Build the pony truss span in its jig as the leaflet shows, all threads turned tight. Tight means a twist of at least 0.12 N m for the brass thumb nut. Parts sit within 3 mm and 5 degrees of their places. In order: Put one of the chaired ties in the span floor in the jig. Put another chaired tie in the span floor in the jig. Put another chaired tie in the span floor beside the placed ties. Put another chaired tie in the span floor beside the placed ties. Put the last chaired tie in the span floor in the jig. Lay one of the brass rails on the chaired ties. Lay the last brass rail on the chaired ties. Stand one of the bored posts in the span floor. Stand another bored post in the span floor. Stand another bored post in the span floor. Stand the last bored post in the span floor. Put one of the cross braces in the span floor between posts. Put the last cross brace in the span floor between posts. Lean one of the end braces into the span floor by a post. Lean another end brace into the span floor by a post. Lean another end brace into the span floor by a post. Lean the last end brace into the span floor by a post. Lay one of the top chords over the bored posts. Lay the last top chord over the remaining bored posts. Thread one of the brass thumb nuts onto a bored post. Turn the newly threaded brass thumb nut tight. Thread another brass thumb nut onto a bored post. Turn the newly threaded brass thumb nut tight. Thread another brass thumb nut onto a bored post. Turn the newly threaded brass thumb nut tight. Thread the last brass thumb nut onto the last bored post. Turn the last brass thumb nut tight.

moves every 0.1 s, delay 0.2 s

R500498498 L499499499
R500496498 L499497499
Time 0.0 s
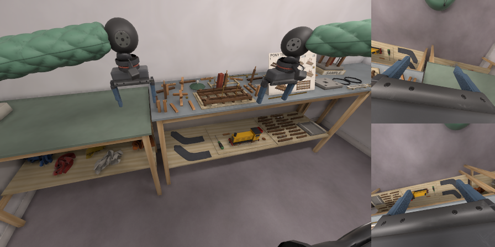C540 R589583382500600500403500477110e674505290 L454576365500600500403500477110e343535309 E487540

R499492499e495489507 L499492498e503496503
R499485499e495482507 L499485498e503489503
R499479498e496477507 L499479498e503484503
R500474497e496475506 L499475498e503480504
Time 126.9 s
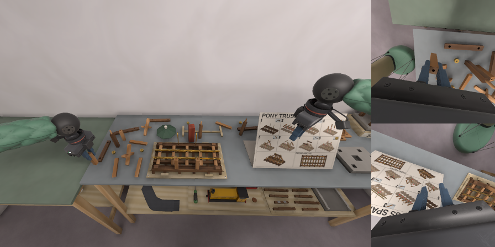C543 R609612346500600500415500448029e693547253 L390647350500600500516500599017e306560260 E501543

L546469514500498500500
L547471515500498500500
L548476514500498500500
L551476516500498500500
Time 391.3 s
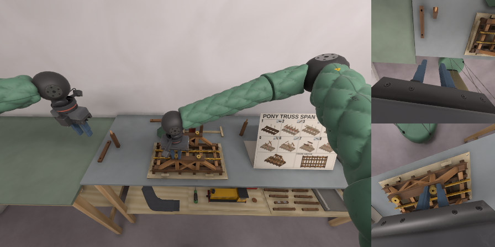C543 R489647344501600500405501530017e608554356 L397613350500600500598500483032e308546260 E501543

R500499499500552501510e500514499
R501499499501533501508
R501499499501512501500
R501498499500502500500
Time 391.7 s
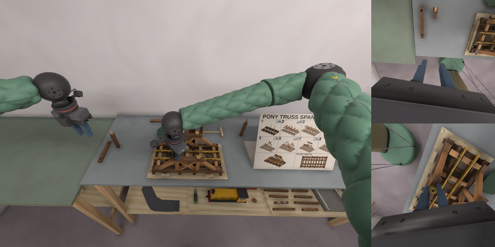C543 R488647344501600500452501588021e609558355 L397614350500600500598500482032e308546260 E501543

hold
R501499499500500500500
hold
hold
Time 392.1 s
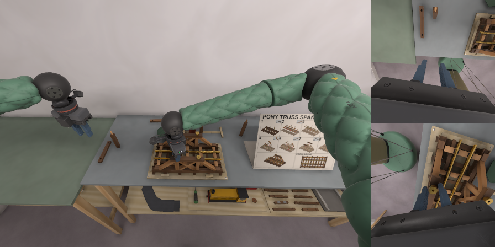C543 R489647344501600500456500590025e610558355 L397614350500600500598500482032e308546260 E501543

hold
R501498499500477500500
R500498499500454500500e494490503
R500499499500444500500
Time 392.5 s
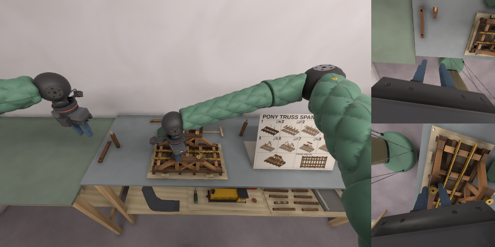C543 R489647344501600500446500584025e609558355 L397614350500600500598500482032e308546260 E501543

R501499499500444500500e495491502
R501498499500445500500
R502499499500443500500e494489502
R502499498500443500500
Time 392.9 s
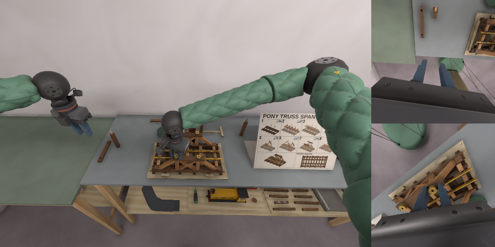C543 R488646344500600500402500519025e608552356 L397613350500600500598500482032e308546260 E501543

R501498499500444500500e493489502
R501499498500444499500
R501499499500444499500e492492502
R501499499500445500500
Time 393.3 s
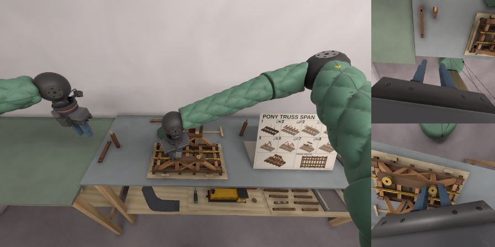C543 R489647344500600500420501440025e606547356 L397613350500600500598500482032e308546260 E501543

R501498499500444500500e494491502
R501498499500444500500 Le502494507
R501499499500444500500
R501501498500445500500e494496501
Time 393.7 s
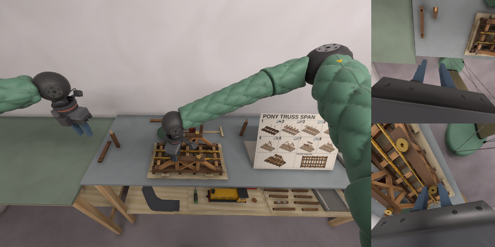C543 R489647344500600501489501401025e604544356 L397614350500600500598500482032e308546261 E501543

R501497500500443500500
R501499499500443499500e492492502
R501498499500444500500
R501498498500444500500e493493501
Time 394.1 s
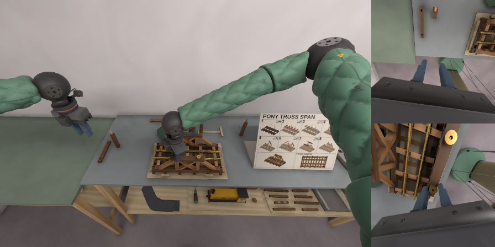C543 R489647344500600500565500424025e603539357 L397613350500600500598500482032e308546260 E501543

R501499498500443500500
R501499499500444500500e493494501
R501498499500445500500
R501498499500444500500e493495502
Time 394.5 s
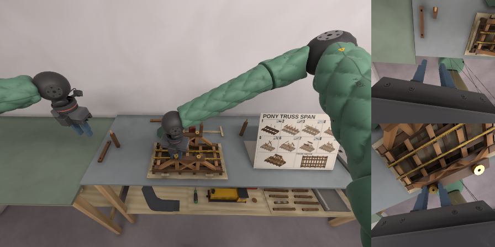C543 R489646344500600500600500496025e601535357 L397613350500600500598500482032e308546260 E501543

R501499499500444500500
R501499499500443500500
R501500498500444500500e494497501
R501498499500444500500
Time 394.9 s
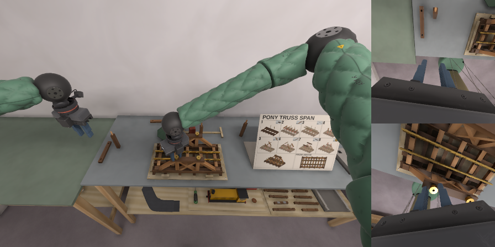C543 R489648344500600500571500570025e600534357 L397614350500600500598500482032e308546261 E501543

R501499499500447500500e494496501
R501499499500466500500
R501498499500488500500
hold
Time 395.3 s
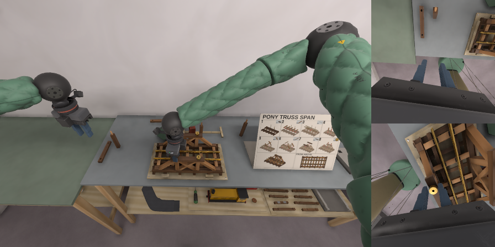C543 R489647344500600500510500599025e598530357 L397614350500600500598500482032e308546260 E501543

R501499499500500500474
hold
hold
hold
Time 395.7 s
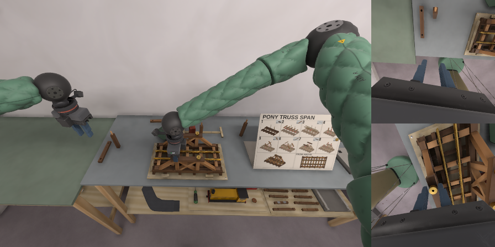C543 R489647344501600500508500600019e598530357 L397614350500600500598500482032e308546261 E501543

R501499498500504500500
R501499498500523500500
R501499498500543501500e501508501
R501499498500554501500
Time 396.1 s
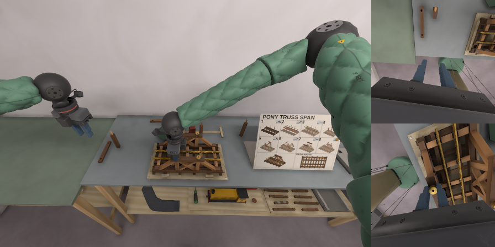C543 R489647344501600500521500598018e599531357 L397614350500600500598500482032e308546260 E501543

R501499498500556500500
R501499498500556500500e500510501
R501499498500556500500
R500499498500557500500
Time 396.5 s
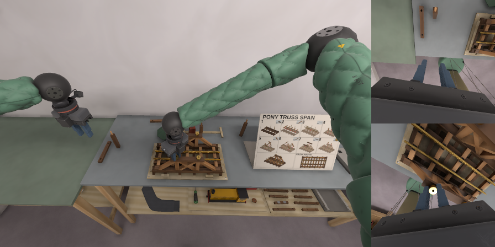C543 R489647344500600500585500553018e600534356 L397614350500600500598500482032e308546260 E501543

R500499498500556500500e500510502
R500499498500556500500
R500499498501555500500
R500499498501557501500e502511501
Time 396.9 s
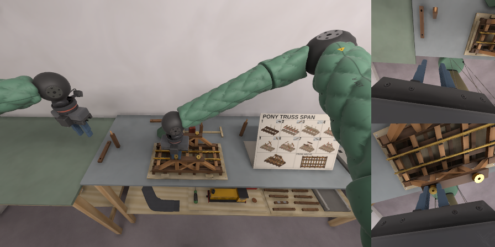C543 R489647344501600500597499475018e601537357 L397614350500600500598500482032e308546260 E501543

R500499499500557501500
R500499499500557501500e502513500
R500499499500558501500
R500499499500555501500e501511501
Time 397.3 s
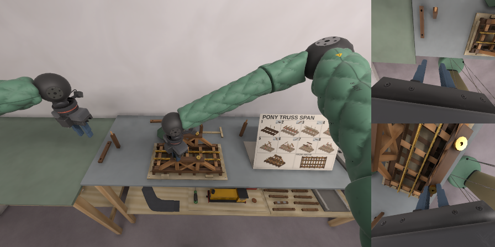C543 R489647344501600500546500411018e603540357 L397613350500600500598500482032e308546260 E501543

R500499499500555501500
R500499499500557501500
R500499499500558501500e503515499
R500499499501557500500 Le502502506
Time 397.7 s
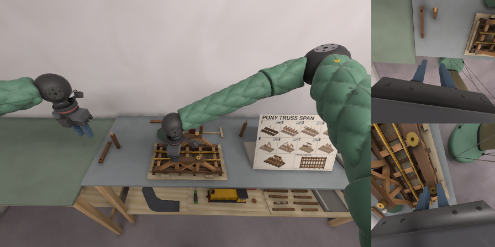C543 R489648344501600500468500405018e605546357 L397615350500600500598500482032e308546260 E501543

R500499499501556500500
R500499499501556501500
R500499499501555501500e504515500
R500499499500557501500 Le502499507
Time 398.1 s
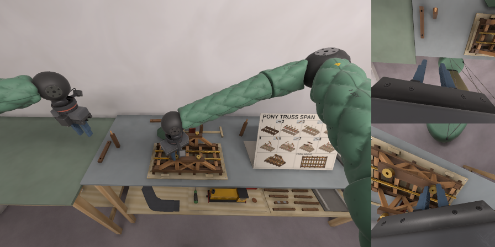C543 R489647344501600500409501459018e606548356 L397613350500600500598500483032e308546260 E501543

R500499499500556501500e502516500
R500499499501556501500
R500499499501557501500e502515499
R500499499501556501500
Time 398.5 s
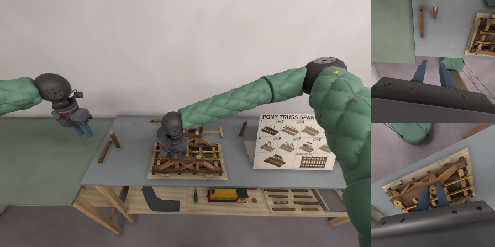C543 R489648344501600500408501540018e608555356 L397614350500600500598500482032e308546260 E501543

R500499499500553501510e502513499
R500499499500533501508
hold
R501498499500502500500
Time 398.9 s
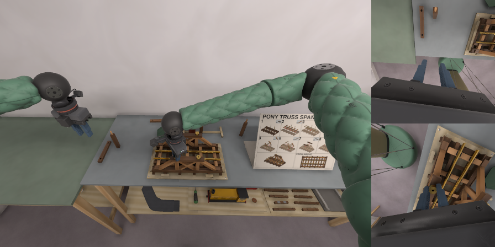C543 R488647344500600500454500589028e609558355 L397613350500600500598500482032e308546260 E501543

hold
hold
hold
hold
hold
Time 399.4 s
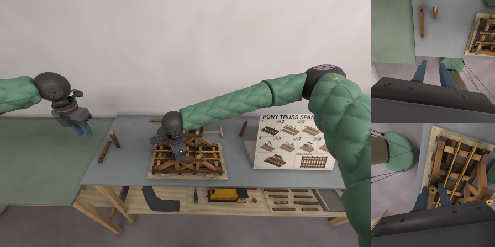C543 R489647344500600500456501590025e610558355 L397614350500600500598500482032e308546260 E501543

R501499498501477500500
R501499498500455500500e494491503
R501499499500444500500 Le502495506
R501499499500444500500
R501498499500444500500
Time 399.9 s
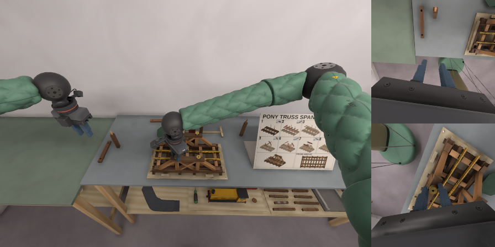C543 R488646344501600500423500564025e608553356 L397613350500600500598500483032e308546260 E501543

R501500499500443500500e494493502
R501499499500444500500
R501498499500444500500e493489502
R501498499500445500500
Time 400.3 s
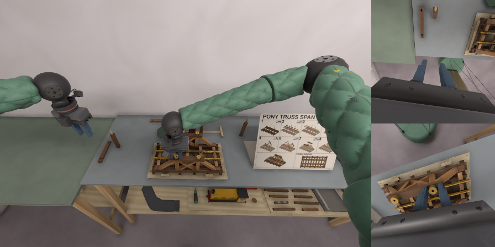C543 R488647344500600500401500487025e607550356 L397613350500600500598500482032e308545260 E501543

R501498499500443500500
R501499498500444499500e492493502
R501499499500444499500e491488503
R501499499500444500500 Le501498505
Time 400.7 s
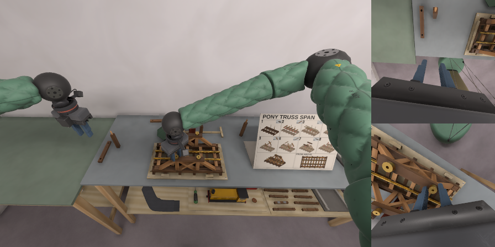C543 R489647344500600500441500419025e605546356 L397614350500600500598500482032e308546260 E501543

R501498499500444500500
R501500498500443500500e494495501
R501497499500443500500
R501499499500443500500e493491502
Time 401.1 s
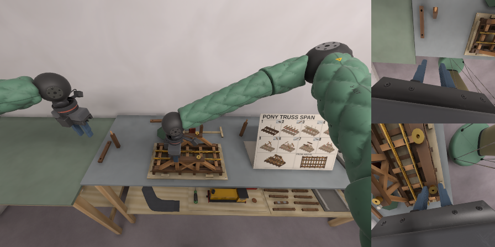C543 R489647344500600500519500402025e604541357 L397613350500600500598500483032e308545260 E501543

R501498499500445500500 Le501496505
R501498499500443500500
R501500498500444500500e494497501
R501498499500444500500
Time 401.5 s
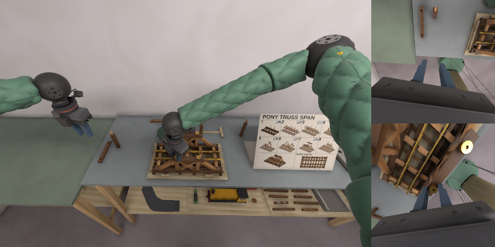C543 R489647344500600500585500447025e602537357 L397613350500600500598500482032e308545260 E501543

R501499499500444500500e493494502
R501499499500443500500 Le501499505
R501498499500443500500
R501500498500444500500e494497501
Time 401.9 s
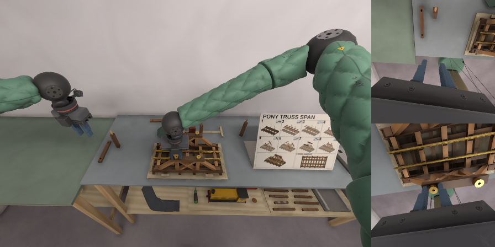C543 R489647344500600500597500525025e600534357 L397614350500600500598500482032e308545260 E501543

R501498499500445500500
R501499499500444500500e494496501
R501499499500447500500
R501498499500466500500
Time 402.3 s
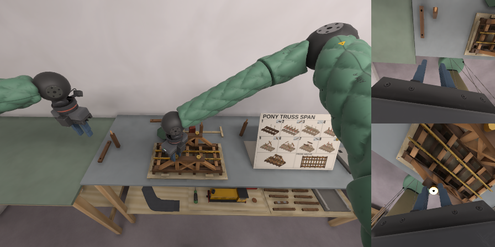C543 R489647344500600500547500588025e599531357 L397613350500600500598500482032e308545260 E501543

hold
hold
R501499499500500500474
hold
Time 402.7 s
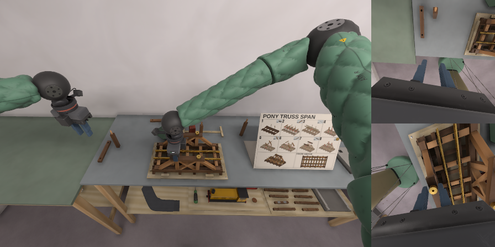C543 R489646344500600500509500600025e598530356 L397613350500600500598500482032e308545260 E501543

hold
hold
R501500498500504500500
R501499498500523501500e498504501
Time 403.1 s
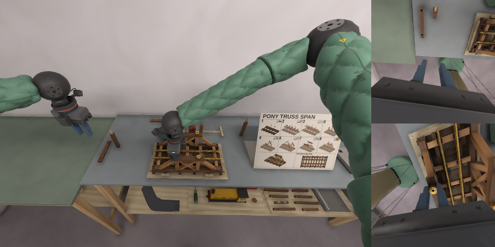C543 R489646345501600500508500600018e598530357 L397613350500600500598500482032e308545260 E501543

R501499498501543501500
R501499498501555500500
R501499498500557500500e500511502
R501499498500557500500
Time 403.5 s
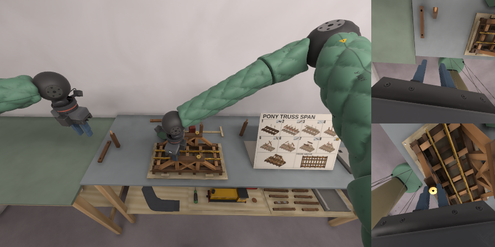C543 R489646344500600501548500588018e599532356 L397613350500600500598500482032e308545260 E501543

R501499498500557501500e501510501
R501499498500557501500
R500499498500557500500e501511502
R500499498500557500500
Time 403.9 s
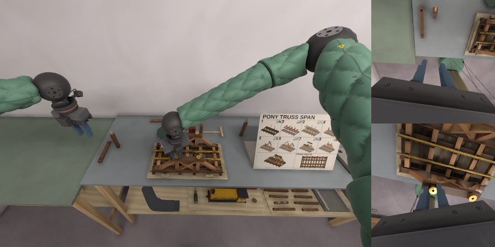C543 R489647344500600501597500525018e601534356 L397613350500600500598500482032e308545260 E501543

R500499498500556501500e501511501
R500499498500556501500
R500499498500557501500e502513500
R500499498500557501500
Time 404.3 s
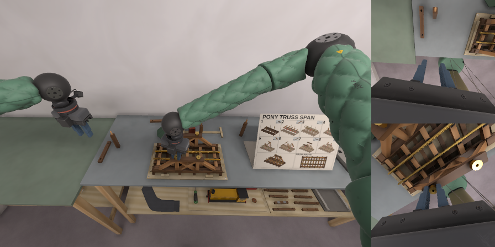C543 R489647344501600500584500446018e602538357 L397614350500600500598500482032e308545260 E501543

R499499498500556501500e501513501
R499499498500557501500
R499499499500557501500e501511501
R499499499501557501500
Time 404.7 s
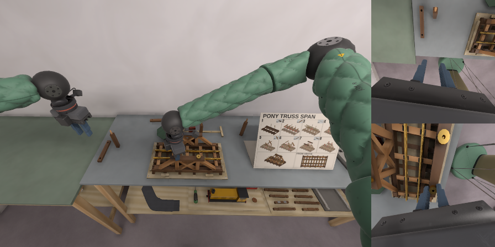C543 R489647344501600500518500402018e603542356 L397613350500600500598500482032e308545260 E501543

R499499499501556501500
R499499499501557501500e503515500
R499499499500556501500
R499499499501557501500e503514500
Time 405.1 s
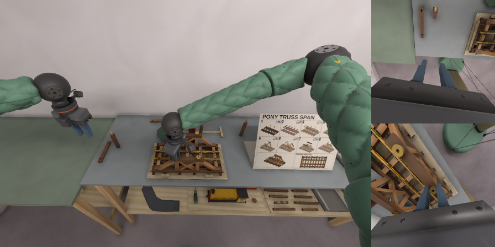C543 R489647344501600500441501420018e605547356 L397614350500600500598500483032e308545260 E501543

R500499499501557501500
R500499500501557501500e503515500
R500499500500556501500e502513499 Le502501507
R500499500501557501500
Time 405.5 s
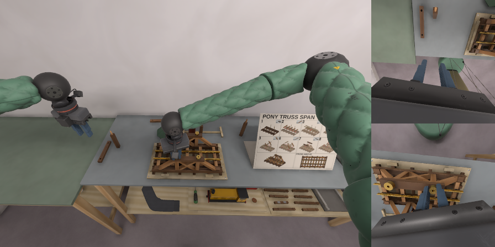C543 R489647344501600500401501489018e607552356 L397614350500600500598500482032e308545260 E501543

R500499499501557501500e501515499
R500499499501558501500
R500499499500553501510
R501499499500534501508e500511499
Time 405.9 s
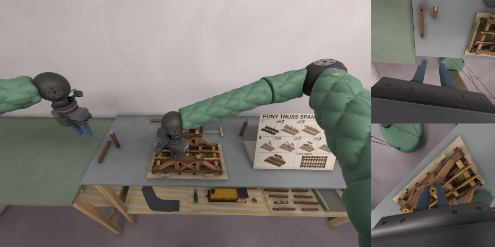C543 R489647344501600500424501565017e609556355 L397613350500600500598500482032e308546260 E501543

R501499499500512500500
hold
hold
R501498499501500501500
